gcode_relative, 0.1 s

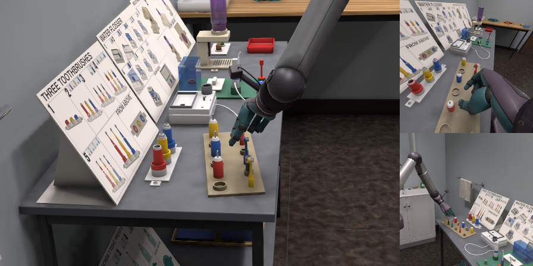R 573 -62 102, 50 -13 -86, -25 -97 0, 15, tips 15 25 125, 15 68 125, 6 43 74, -10 40 66, -21 40 59. Base. Camera 817 1308 718, -11 -91 -40, -99 14 -5

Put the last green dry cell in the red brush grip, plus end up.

G91 G1 X-9.2 Y4.4 Z-3.5 A0.0 B0.0 C0.3 S15.5
